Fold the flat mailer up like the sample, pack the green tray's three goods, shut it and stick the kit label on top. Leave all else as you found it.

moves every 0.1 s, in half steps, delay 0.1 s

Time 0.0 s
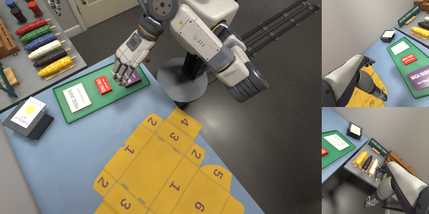C569 R411634416500600500420500440096t515488623i521606624m504606625r487607622l472604602e437632500 L484617329500600500580500559096t515512623i521394624m504394625r487393622l472396602e570608313

hold
R500496500 L500496500
R500486500e500486500 L500486500e500486500
R500472500e500470500 L500472500e500472500
R500458500e500458500 L500458500e500458500
R501448501e500452497 L500448500e499452501
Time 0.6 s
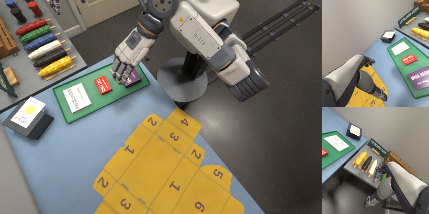C569 R411631416500600500420500440096t515488623i521606624m504606625r487607622l472604602e437627500 L484613329500600500580500559096t515512623i521394624m504394625r487393622l472396602e570603313

R500444500e499450496 L500444500e497448503
R500446500e500450497 L500446500e499450501
R500452500e500452500 L500452500e500454500
R500454500e500454500 L500454500e500454500
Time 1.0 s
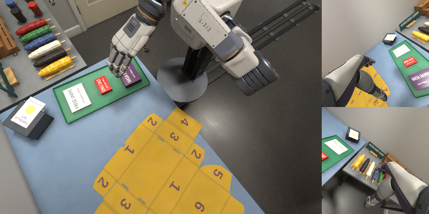C569 R411620416500600500420500440096t515488623i521606624m504606625r487607622l472604602e437617499 L484602329500600500580500560096t515512623i521394624m504394625r487393622l472396602e570593314

R500456500e500456500 L500456500e500454500
R500458500e500456500 L500456500e500456500
R500458500e501456501 L500458500e500456500
R500456500e500456500 L500456500e500456500
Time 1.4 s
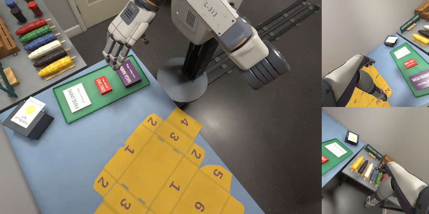C569 R411611416500600500420500440096t515488623i521606624m504606625r487607622l472604602e437608499 L484593329500600500580500560096t515512623i521394624m504394625r487393622l472396602e570584314

R500456500e500456500 L500456500e500456500
R500456500e500456500 L500456500e500456500
R500460500e500458500 L500460500e501458499
R500468500e500462506 L500468500e503462497
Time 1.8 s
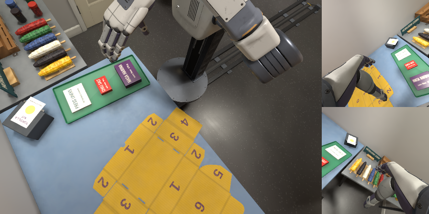C569 R411603416500600500420500440096t515488623i521606624m504606625r487607622l472604602e437601499 L484586329500600500580500560096t515512623i521394624m504394625r487393622l472396602e570578314

R500482500e500474506 L500482500e503474497
hold
hold
hold
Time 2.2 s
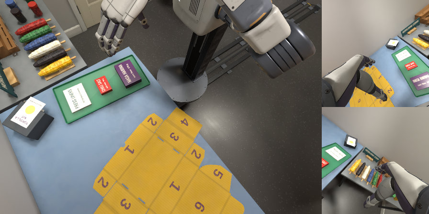C569 R411599416500600500420500440096t515488623i521606624m504606625r487607622l472604602e437596500 L484581329500600500580500559096t515512623i521394624m504394625r487393622l472396602e571572313

hold
hold
B502500500
B511500500
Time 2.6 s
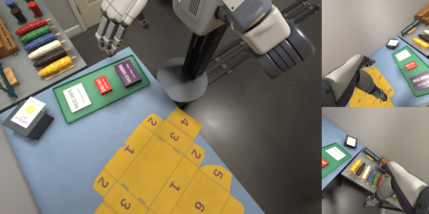C569 R411599416500600500420500441096t515488623i521606624m504606625r487607622l472604602e437596500 L484581329500600500580500559096t515512623i521394624m504394625r487393622l472396602e570573313

B524500500
B534500500
B534500500
B521500501
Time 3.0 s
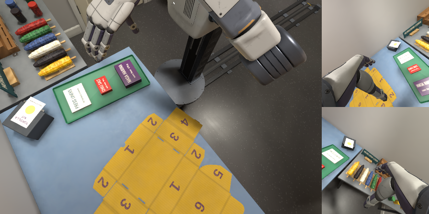C569 R403599410500600500420500441096t515488623i521606624m504606625r487607622l472604602e430596495 L475581323500600500580500560096t515512623i521394624m504394625r487393622l472396602e564572308

B507500504
B499500513
B497500525
B499500539
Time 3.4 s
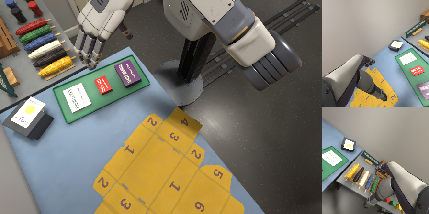C569 R402598403500600500422500438096t515488623i521606624m504606625r487607622l472604602e424596487 L478581319500600500578500562096t515512623i521394624m504394625r487393622l472396602e564572305

B500500550
B501500560
B500500567
B500500573
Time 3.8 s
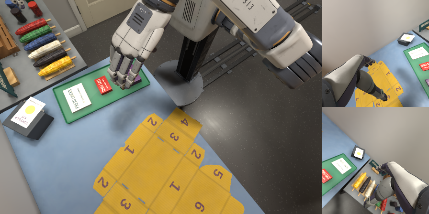C569 R408599377500600500434500425096t515488623i521606624m504606625r487607622l472604602e417596464 L497582307500600500566500575096t515512623i521394624m504394625r487393622l472396602e586573309

B500500577
B500500578
B500500576
B500500574
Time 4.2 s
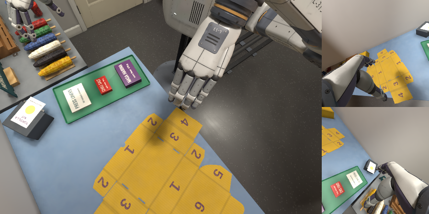C569 R425599345500600500452500412096t515488623i521606624m504606625r487607622l472604602e414596432 L528582297500600500548500588096t515512623i521394624m504394625r487393622l472396602e614573319

B500500568
B500500559
B500500549
B500500539
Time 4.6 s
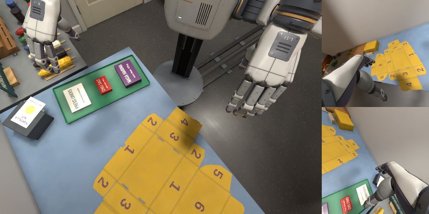C569 R444599324500600500469500405096t515488623i521606624m504606625r487607622l472604602e416596407 L554581295500600500531500595096t515512623i521394624m504394625r487393622l472396602e633573332

B500500527
B500500514
hold
hold
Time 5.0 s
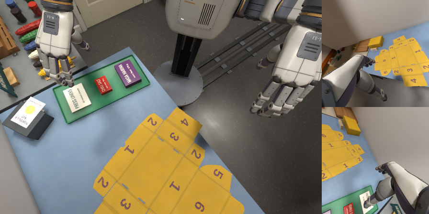C569 R450599318500600500474500403096t515488623i521606624m504606625r487607622l472604602e418596400 L561581295500600500526500597096t515512623i521394624m504394625r487393622l472396602e639573336

hold
hold
hold
Lt501500500i500499500
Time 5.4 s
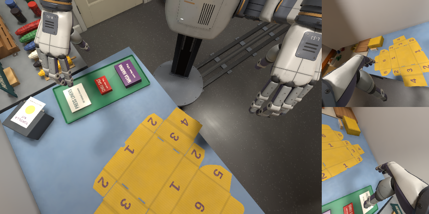C569 R450599318500600500474500403096t515488623i521606624m504606625r487607622l472604602e418596400 L561581295500600500526500597096t515512623i521394624m504394625r487393622l472396602e639572336

Lt520488503i501493497m500496500r500499500
Lt550458495i502483492m500486497r499491497l499498499
Lt559428477i504468479m500466488r498484494l495492495
Lt536410458i505470478m500466485r496470483l491486489
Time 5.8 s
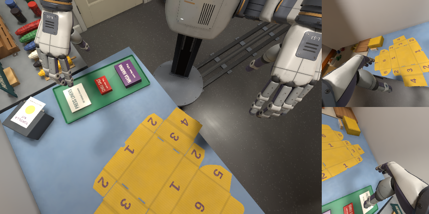C569 R450599318500600500474500403096t515488623i521606624m504606625r487607622l472604602e418596400 L561581295500600500526500597090t549491624i522385620m504385624r487388620l471395602e639572336

Lt496420455m500470482l490485486
Lt479449470r497484488
Li501494494m500491491r499493493
Lt491493496r499495494l498497496
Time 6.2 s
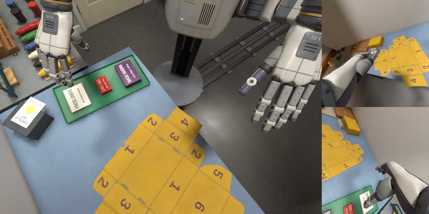C569 R450599318500600500474500403096t515488623i521606624m504606625r487607622l472604602e418596400 L561581295500600500526500597028t560399575i526362603m504349605r483360603l462380590e639572336

Rt501500500i500501500 Lt495498499i500496495r499495494
Rt520512503i501507497m500504500r500501500 Lt497499500i500497496l499497497
Rt550542495i502517492m500514497r499509497l499502499 Li500497496r500498498
Rt559572477i504532479m500534488r498516493l495508495 Li500497496
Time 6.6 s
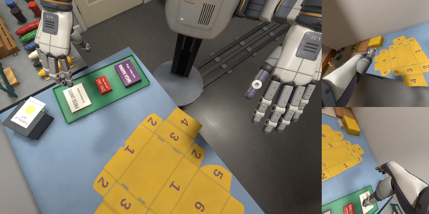C569 R450599318500600500474500403096t536499625i522611622m504611625r487609621l472605602e418596400 L561581295500600500526500597028t555396575i526359601m504347602r482355598l460378587e639572336

Rt536590458i505530478m500534485r496530483l491514489 Ll500498497
Rt496580455m501529482l490515486
Rt479551469r497520484 Ll500500499
Rt480522487i501506494m500509491r498510490
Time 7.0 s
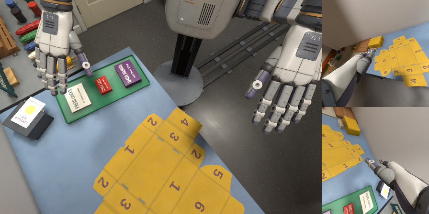C569 R450599318500600500474500403032t566596579i526637604m505649607r483639604l462619591e418596400 L561581295500600500526500597028t555396575i526359601m504347602r482355597l460377585e639572336

Rt491507496l498503496
R500502500t495502500i500504495m500503497 L500504500
R503510497500498500500i500503496l499503497 L503514500500504500500
R507524493500494500500i500503496 L506532500501510499500
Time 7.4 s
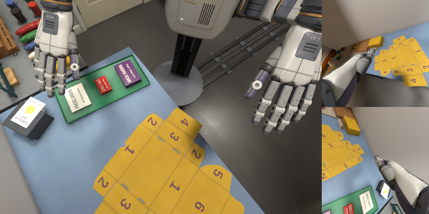C569 R450599318500600500474500403028t556603575i526640601m504653602r482645598l461620589e418596400 L561582295500600500527500596028t555396575i526359601m504347602r482355597l460378585e639573336

R513544488503488500500t500500499i500503496 L508558500501518499500
R519564482503484500500l500502497 L511584501501524499500
R524580478504480499500 L514602501504530499500
R525586477504480499500l500500499 L515606502504532499500e548560505
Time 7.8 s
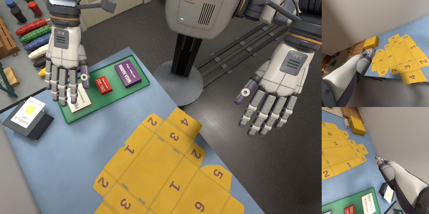C569 R453611315500600502484502401029t555604574i526641600m505653602r482645598l460623585e417602400 L563597296501600501541498591028t555396575i526359601m504347602r482355597l460378585e646583335

R527588476503478500500 L515608502504532499500e546558509
R527588476503478500500t500501500 L515608502503532497500e545560511
R528588477503478500500 L515608502503532497500e541558512
R528590477504478499500 L515610502501532499500
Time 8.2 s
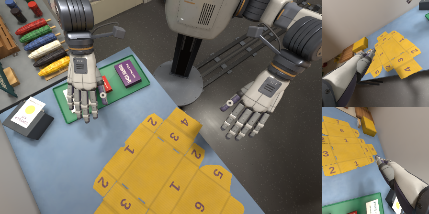C569 R458626311499600504498504400028t556604574i526641601m505653602r482645598l460622585e417607398 L566616296503600503559496581028t555396575i526359601m504347602r483355597l460378585e653592337

R527592476504476499500 L514610503504532499500
R527590476503476500500e506530486 L514610503504532499500
R525590477503478500500t501500500 L515608502503532497500
R524588478503482500500 L515608502501530499500e522538515
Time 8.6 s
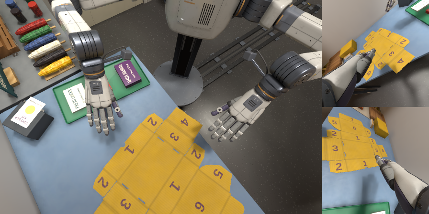C569 R464647306498600507516507401028t556604574i526641601m505653602r482645598l460622585e418615395 L569641297506600504577493564028t555396575i526359601m504347602r483355597l460378585e661605340

R519592482503484500500 L514608503501526499500
R513592488501488499500t497501501 L510608502501520499500
R507590493 L506604500501512499500
R503578497500498500500 L503594500501506499500
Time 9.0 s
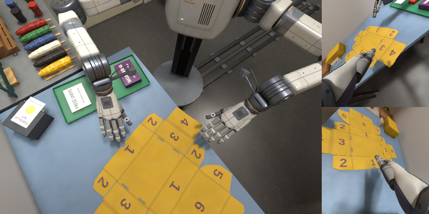C569 R467665303498600509524509403028t555604574i526641601m505653602r482645598l460622585e420623393 L571663297508600504585491551028t555396575i526359601m504347602r483355597l460378585e663613342

R500556500t499500500 L500570500
R500532500t502499500 L500544500
R500514500t502499500 L500520500
L500506500499500501500
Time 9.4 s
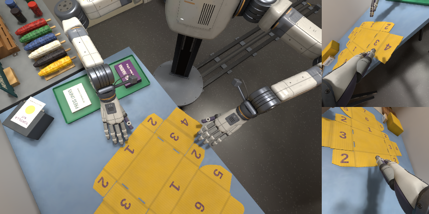C569 R467673303498600509524509403028t555604575i526641601m505653602r482645598l460622585e420626394 L571673297508600505586491551028t555396575i526359601m504347602r483355597l460378585e663616342

hold
hold
R500502500 L500500500
R500512500 L500510500
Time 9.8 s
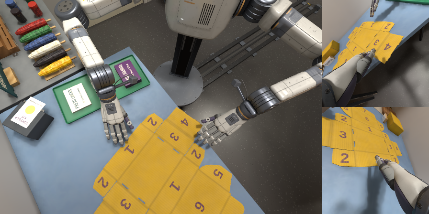C569 R467673303498600509524509403028t556604575i526641601m505653602r482645598l460622585e420626394 L571673297508600504586491551028t555396575i526359601m504347602r483355597l460378585e663616342

R500524503 L501524501
R501540501 L501542501
R501552501 L501552499
R500550500 L501548499e493508495
